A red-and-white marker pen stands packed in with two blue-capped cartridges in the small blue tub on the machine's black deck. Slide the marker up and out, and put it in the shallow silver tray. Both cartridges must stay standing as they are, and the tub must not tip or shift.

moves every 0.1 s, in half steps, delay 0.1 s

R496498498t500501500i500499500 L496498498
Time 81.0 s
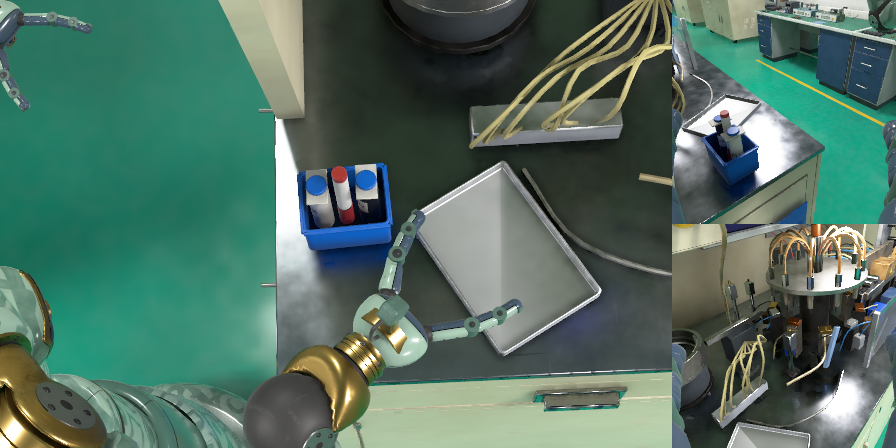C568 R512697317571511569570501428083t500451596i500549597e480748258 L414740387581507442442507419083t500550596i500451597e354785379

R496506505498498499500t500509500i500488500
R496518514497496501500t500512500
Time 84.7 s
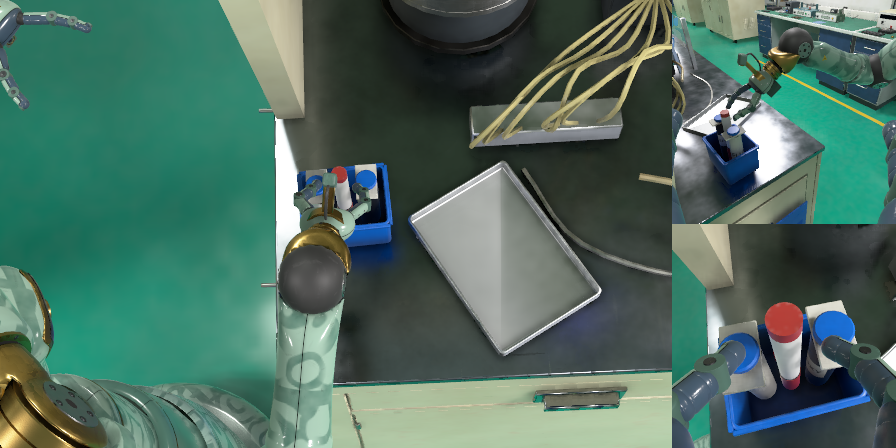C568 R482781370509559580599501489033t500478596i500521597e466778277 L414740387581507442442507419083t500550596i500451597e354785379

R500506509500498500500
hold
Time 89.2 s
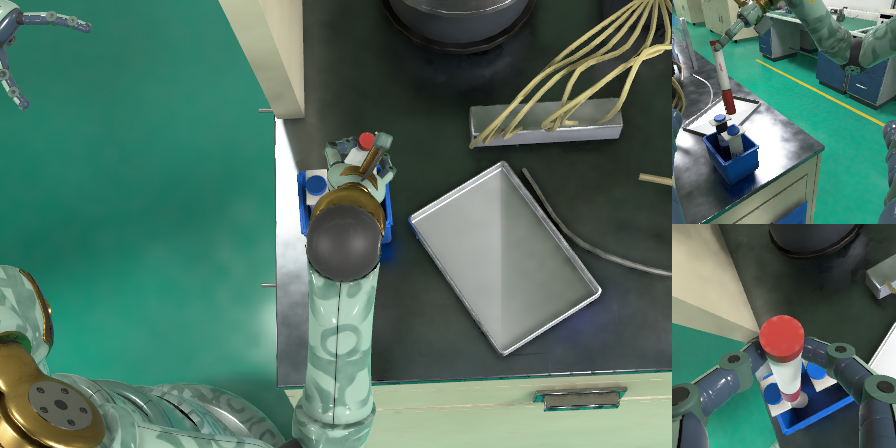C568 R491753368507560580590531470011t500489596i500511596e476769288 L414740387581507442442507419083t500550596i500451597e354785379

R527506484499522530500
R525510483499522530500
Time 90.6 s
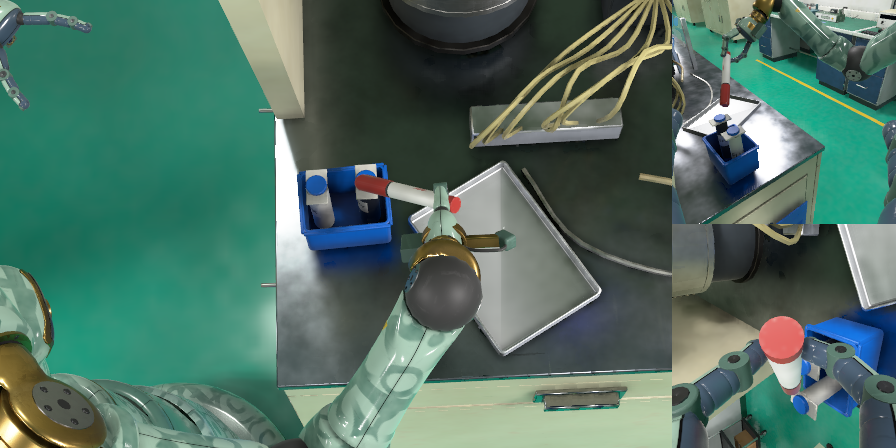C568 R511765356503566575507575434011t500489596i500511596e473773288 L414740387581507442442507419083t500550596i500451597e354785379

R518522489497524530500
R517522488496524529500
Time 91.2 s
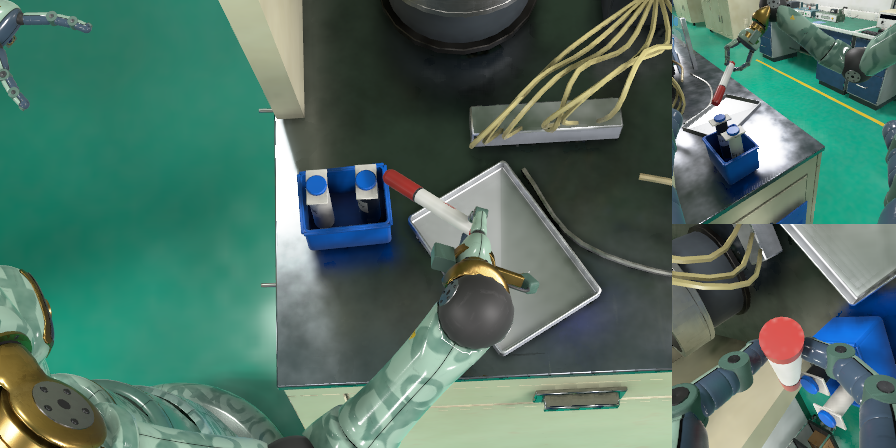C568 R518773353502569572465568435011t500489596i500511596e472773289 L414740387581507442442507419083t500550596i500451597e354785379

R515526491496526527500
R513526491495526526500
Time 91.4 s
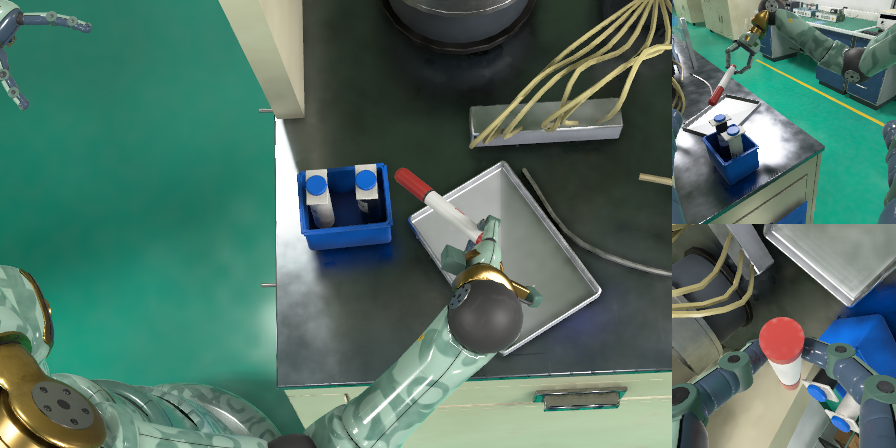C568 R520776352501571571452562439011t500489596i500511596e472773289 L414740387581507442442507419083t500550596i500451597e354785379

R513526491495526526500
R513526491495526526500
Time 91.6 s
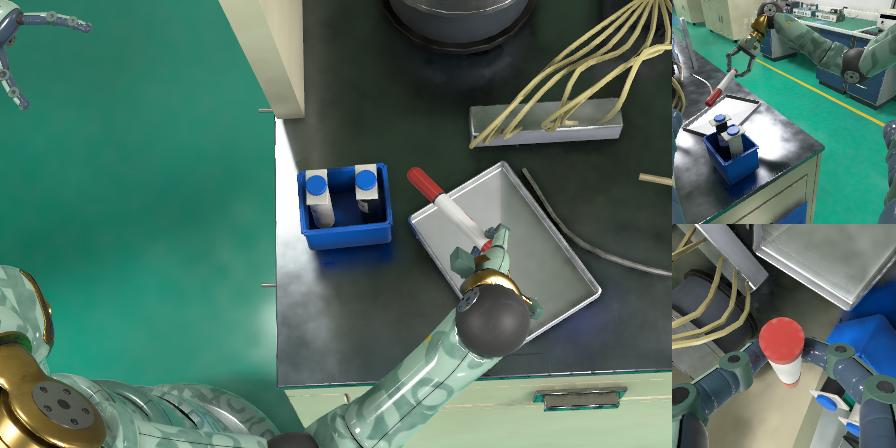C568 R521779351501572570443557442011t500489596i500511596e472774290 L414740387581507442442507419083t500550596i500451597e354785379

R510526492495526526500e497502516
R510528492495526526500
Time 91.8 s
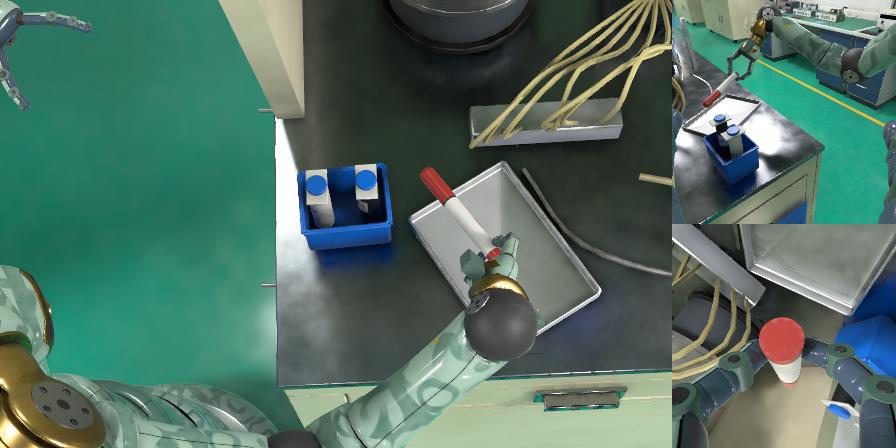C568 R523782350500574568429548448011t500489596i500511596e472774290 L414740387581507442442507419083t500550596i500451597e354785379

R510530493495528526500
R510528493495528524500
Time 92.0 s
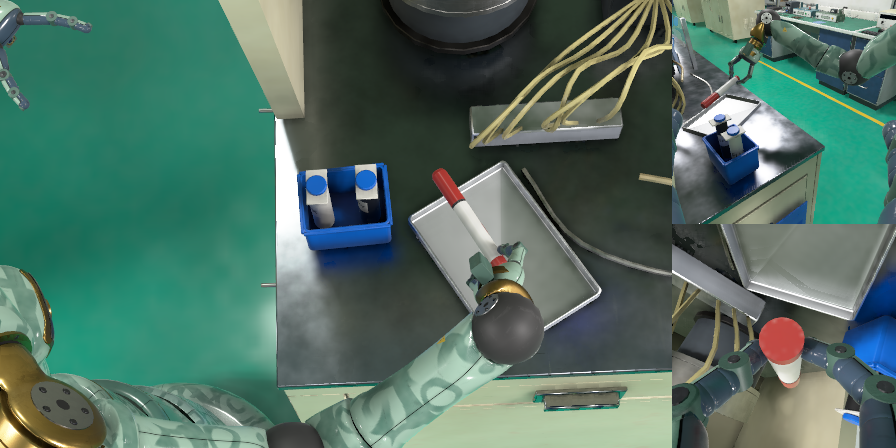C568 R524786349499575566420539455011t500489596i500511596e472774292 L414740387581507442442507419083t500550596i500451597e354785379

R508528493495528524500
R507528494493528525500
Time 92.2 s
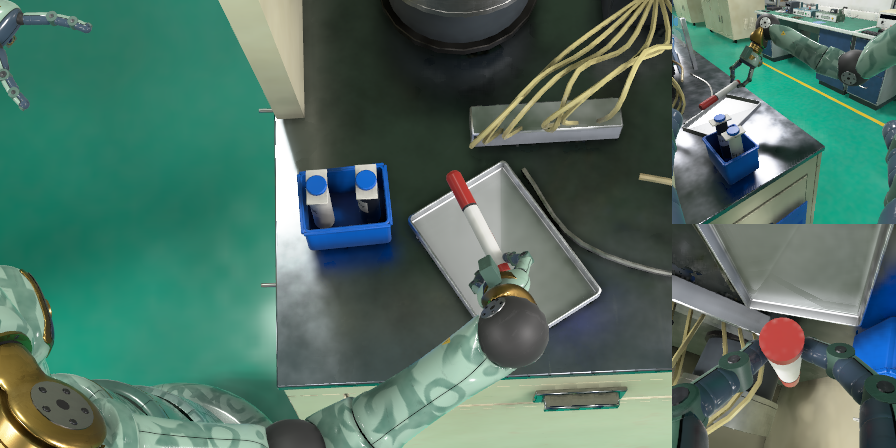C568 R526789349499576565412530464011t500489596i500511596e472774293 L414740387581507442442507419083t500550596i500451597e354785379

R507530494493528525500
R504530495494528523500
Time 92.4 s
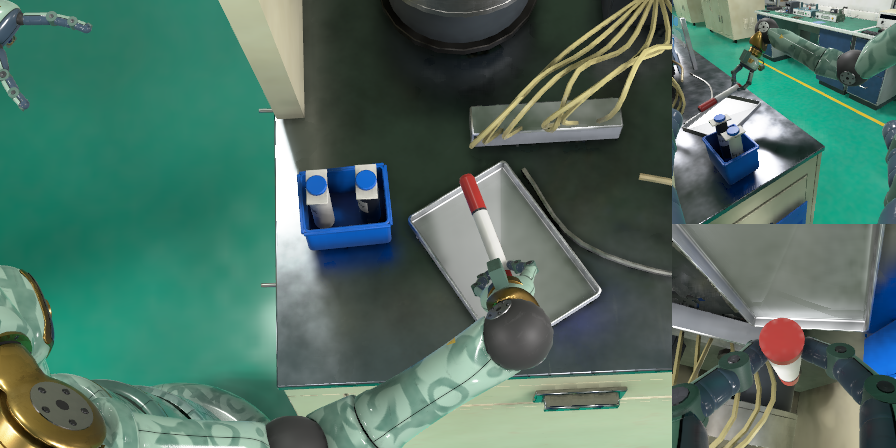C568 R527793348499578563406521473011t500489596i500511596e472774294 L414740387581507442442507419083t500550596i500451597e354785379

R503530495494528522500
R503526495493526519500
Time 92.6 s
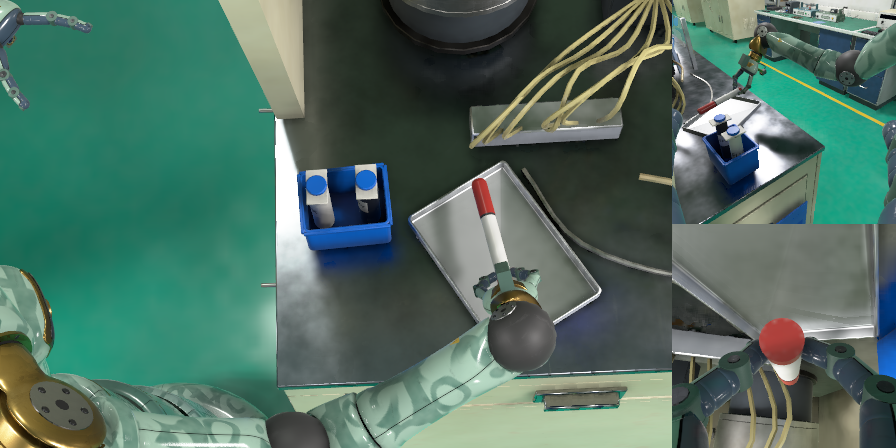C568 R527796348498579562402511483011t500489596i500511596e472774295 L414740387581507442442507419083t500550596i500451597e354785379

R502524496494522517500
R501520498497514512500
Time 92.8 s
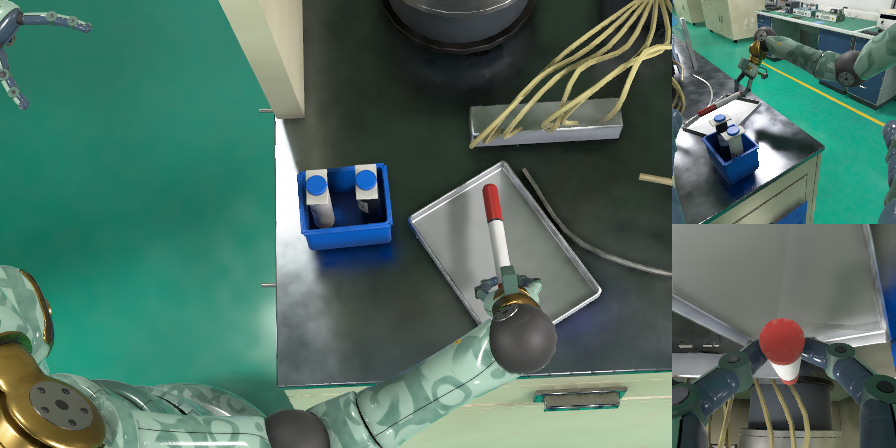C568 R528799347499580560400504492011t500489596i500511596e471774295 L414740387581507442442507419083t500550596i500451597e354785379

R501516498497508505500
R499508497
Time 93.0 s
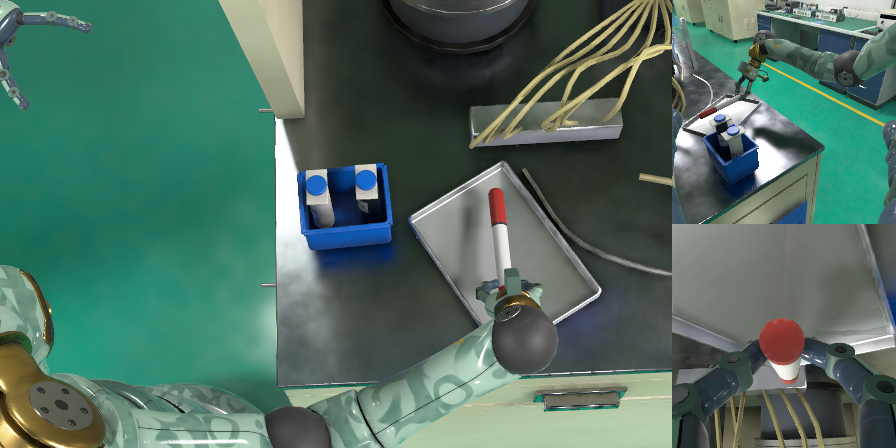C568 R528802347498581559400500497011t500489596i500511596e471774296 L414740387581507442442507419083t500550596i500451597e354785379

R498500499500500500500
hold
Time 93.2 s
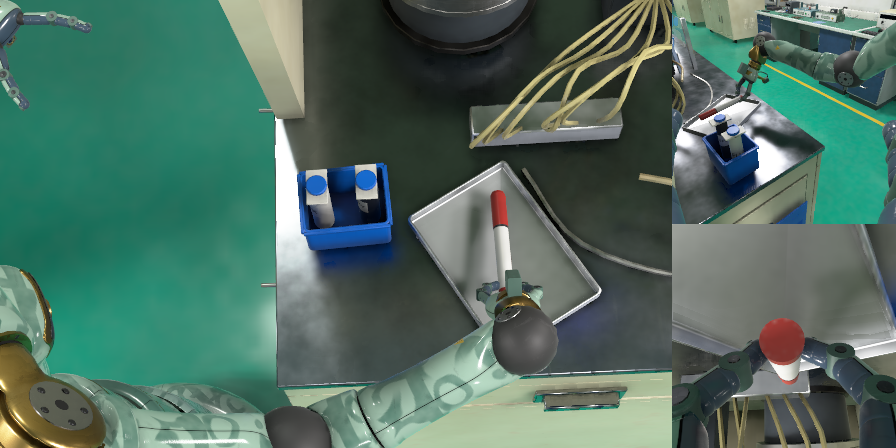C568 R528802347498581559400500498011t500489596i500511596e471774296 L414740387581507442442507419083t500550596i500451597e354785379

hold
R496506498
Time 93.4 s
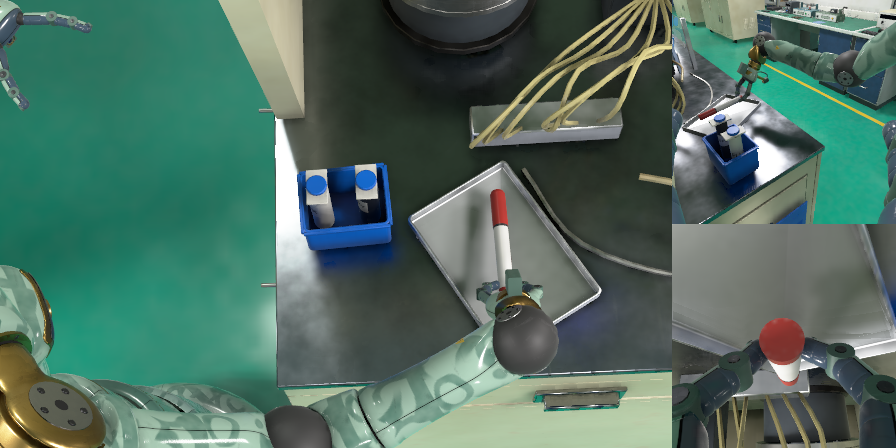C568 R528802347498581559400500497011t500489596i500511596e472774296 L414740387581507442442507419083t500550596i500451597e354785379

R496512498
R496520498
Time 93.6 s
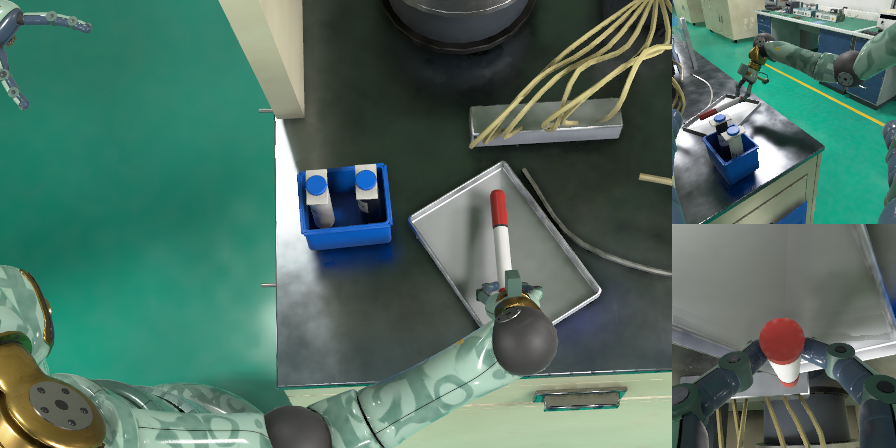C568 R528803347498581559400500497011t500489596i500511596e471774296 L414740387581507442442507419083t500550596i500451597e354785379

R498524499
R498524499
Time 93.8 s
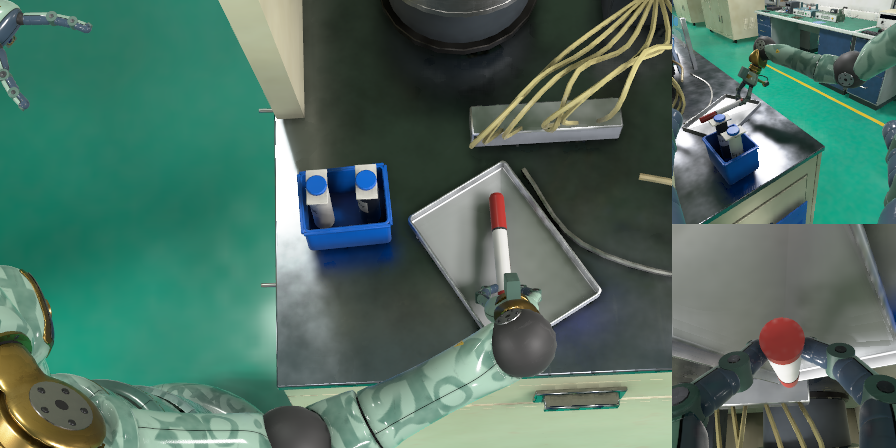C568 R528806347498581559400500497011t500489596i500511596e471774296 L414740387581507442442507419083t500550596i500451597e354785379

R497518497
R497512497
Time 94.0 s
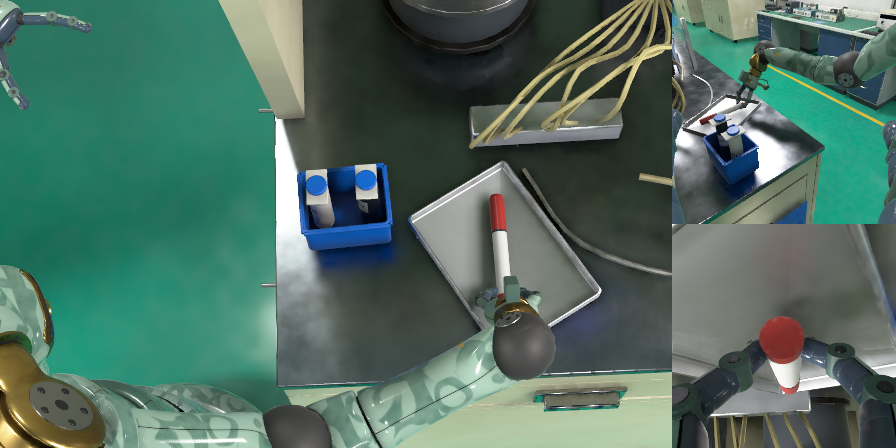C568 R528808347498581559400500497011t500489596i500511596e471774296 L414740387581507442442507419083t500550596i500451597e354785379

R498506499
R498502499
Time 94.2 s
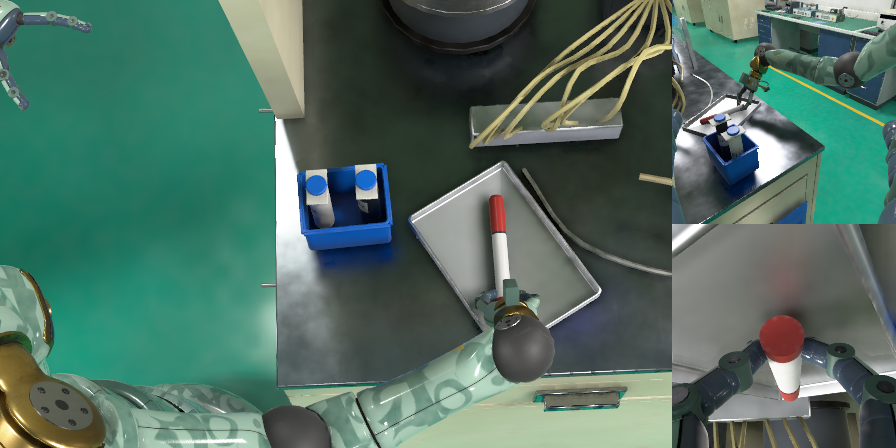C568 R528810347498581559400500497011t500489596i500511596e471774296 L414740387581507442442507419083t500550596i500451597e354785379

hold
hold
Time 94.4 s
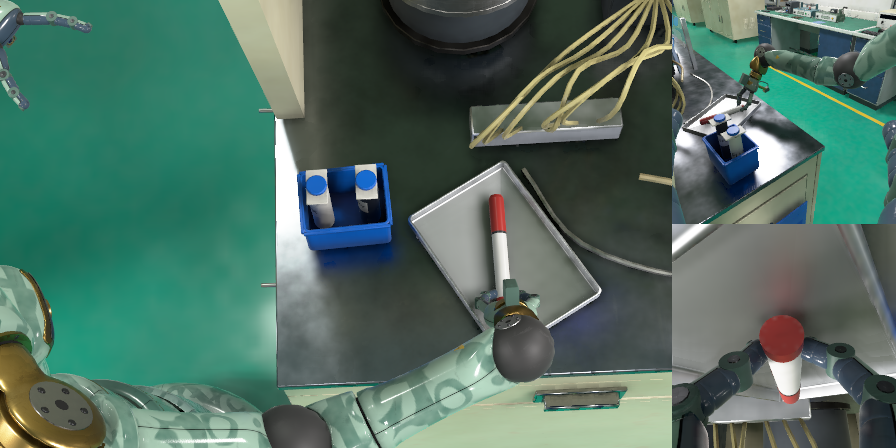C568 R528810347498581559400500497011t500489596i500511596e471774296 L414740387581507442442507419083t500550596i500451597e354785379

R498496499t500510496i500487494
Rt500503499i500495499
R498494499t500499500i500501500
R496492498t500497500i500503500e498500508
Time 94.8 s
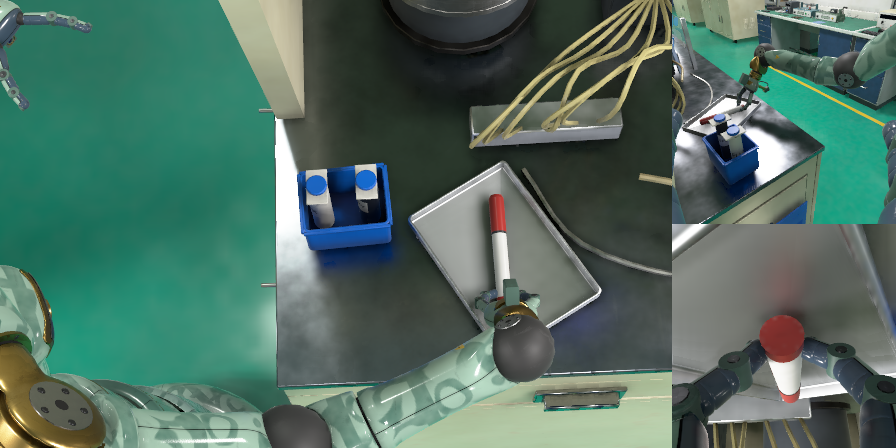C568 R528810347498581559400500497012t500488596i500512597e471774296 L414740387581507442442507419083t500550596i500451597e354785379

R497486497t500495500i500505500
R497478497503500499500t500483500i500517500
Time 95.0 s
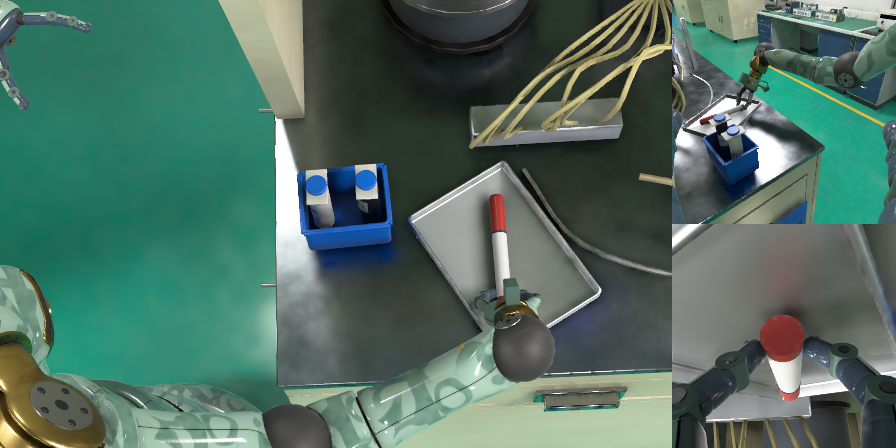C568 R528810347498581559400500497016t500486596i500513597e471774297 L414740387581507442442507419083t500550596i500451597e354785379

R498462495507500499500i500516500
R498446490513500501500
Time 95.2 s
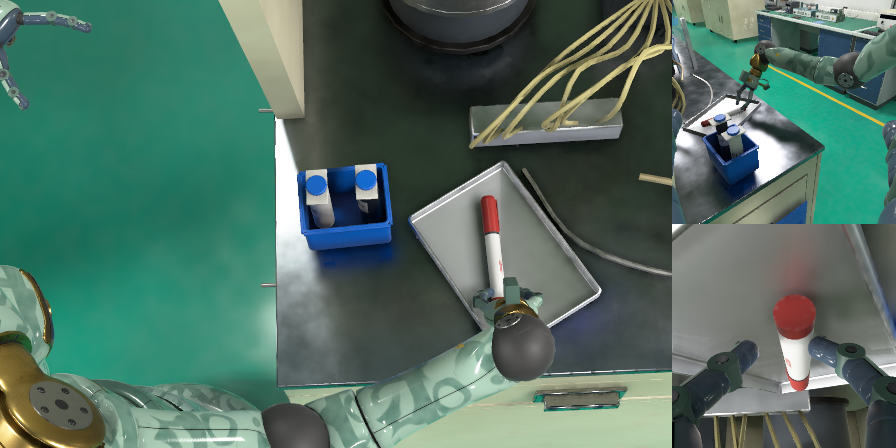C568 R528808347498581559400500497021t500484596i500516597e470775297 L414740387581507442442507419083t500550596i500451597e354785379

R499434484520500500500
R500426476526500501500
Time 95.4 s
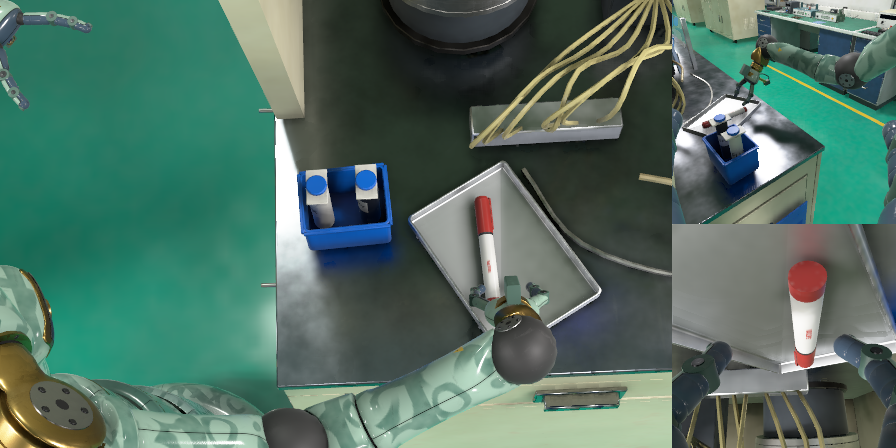C568 R528802346498578563400500497046t500471596i500528597e471775295 L414740387581507442442507419083t500550596i500451597e354785379

R499428469528500502500e500502487
R498436466526500501500
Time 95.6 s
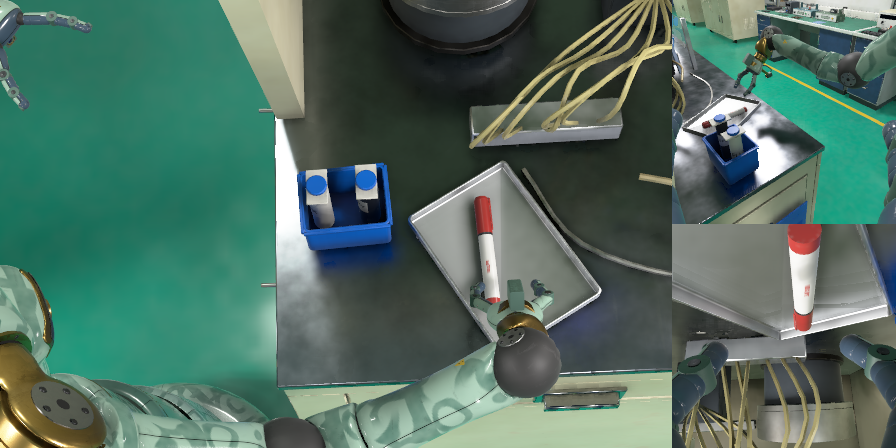C568 R528794344498571570400500497049t500470596i500530597e471775293 L414740387581507442442507419083t500550596i500451597e354785379

R498452475520500500500
R499468482511500501500
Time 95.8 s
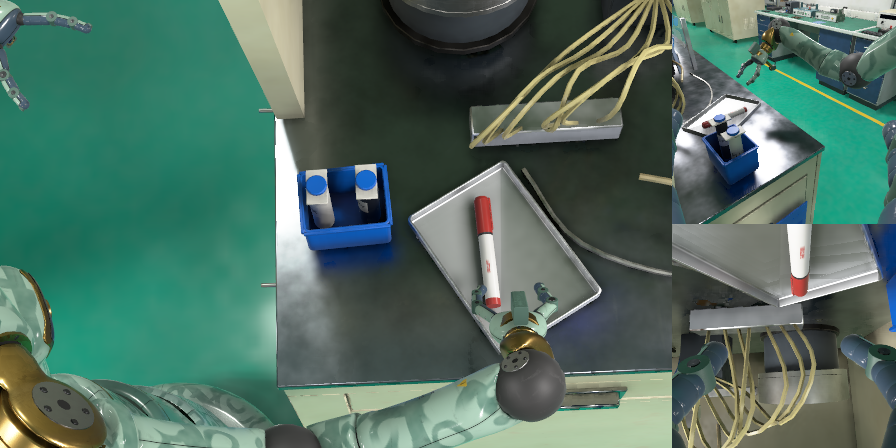C568 R528787340498564577400500497049t500470596i500530597e470776291 L414740387581507442442507419083t500550596i500451597e354785379

R498484490504500500500
hold
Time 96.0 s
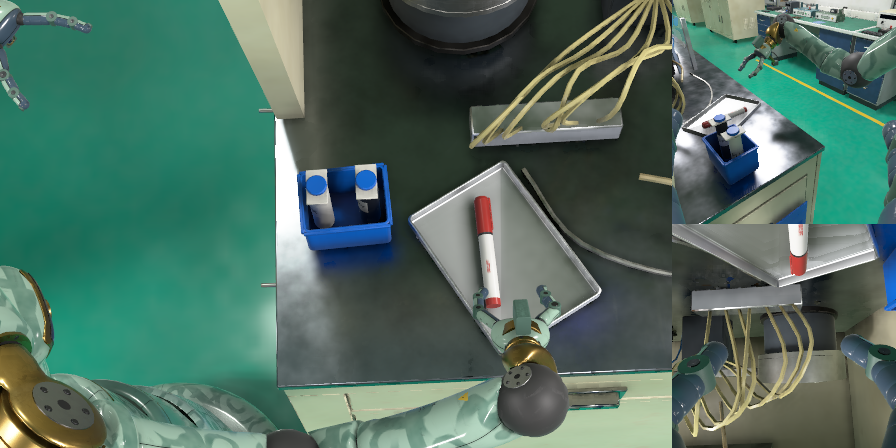C568 R529783339498561580400500497049t500470596i500530597e471775290 L414740387581507442442507419083t500550596i500451597e354785379

hold
hold
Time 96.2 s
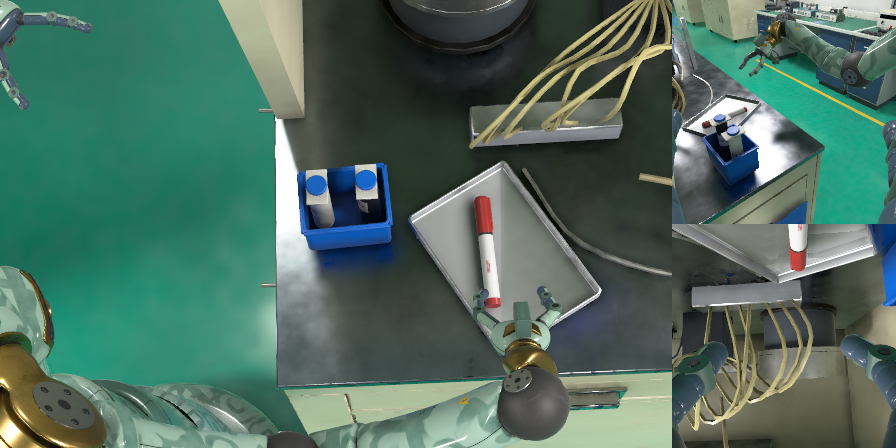C568 R528783338498560580400500497049t500470596i500530597e470775290 L414740387581507442442507419083t500550596i500451597e354785379

hold
hold
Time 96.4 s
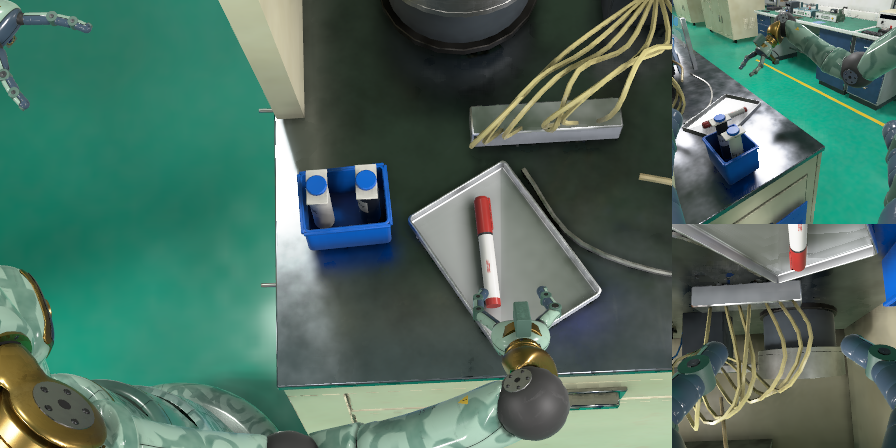C568 R528783338498560580400500497049t500470596i500530597e470775290 L414740387581507442442507419083t500550596i500451597e354785379

hold
hold
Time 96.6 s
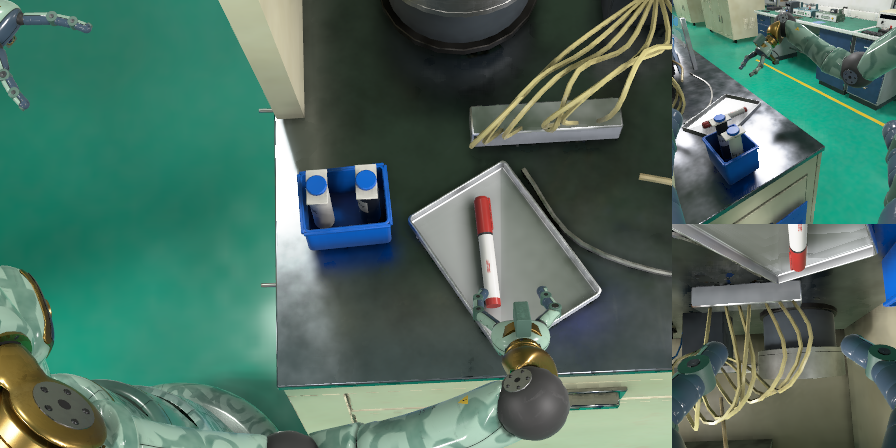C568 R528783338498560580400500497049t500470596i500530597e470775290 L414740387581507442442507419083t500550596i500451597e354785379

hold
hold
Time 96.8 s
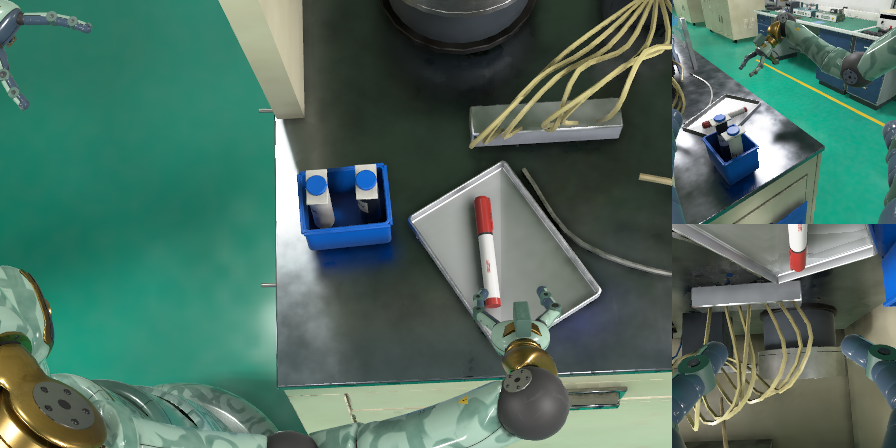C568 R528783338498560580400500497049t500470596i500530597e470775290 L414740387581507442442507419083t500550596i500451597e354785379

done
